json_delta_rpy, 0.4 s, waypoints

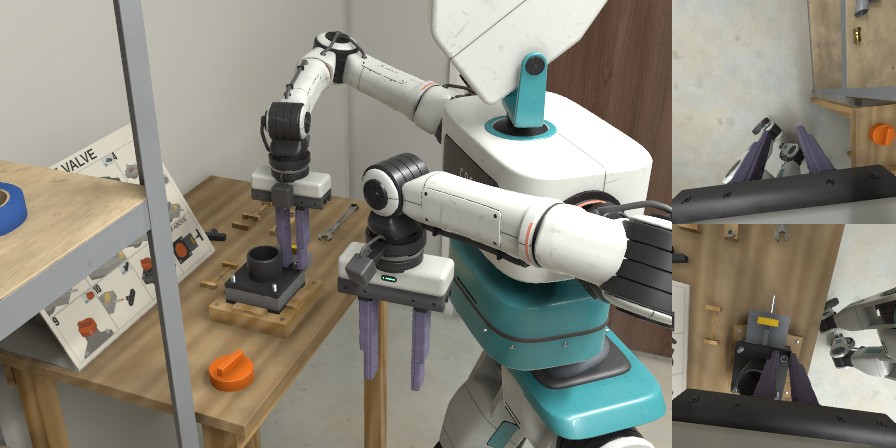R 371 -221 87, 0 0 -100, -82 57 0, 19. L 330 230 168, 0 0 -100, 81 -58 0, 50. Base. Camera 583 1008 804, -20 -86 -46, -97 24 -2

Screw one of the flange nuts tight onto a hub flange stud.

{"right": {"position": {"x": -0.4, "y": 0.0, "z": -0.2}, "rotation": {"roll": 0.0, "pitch": 0.1, "yaw": 53.5}}, "left": {"position": {"x": 0.0, "y": 0.0, "z": 0.2}}, "base": {"forward": -0.3, "left": 0.0, "turn_left": 0.0}}
